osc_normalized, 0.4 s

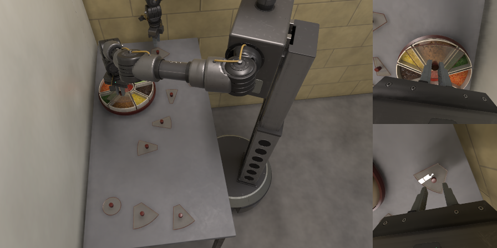R 598 -280 95, 1 0 -100, 6 -100 0, 38. L 625 142 123, 1 0 -100, 100 6 1, 16. Base. Camera 33 919 1257, 17 -52 -84, -95 -30 0

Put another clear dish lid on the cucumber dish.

[0.000, 0.000, 0.000, 0.000, 0.000, 0.000, 0.31, 0.001, 0.014, -0.049, 0.000, 0.000, 0.000, 0.99, 0.000, 0.000, 0.000]
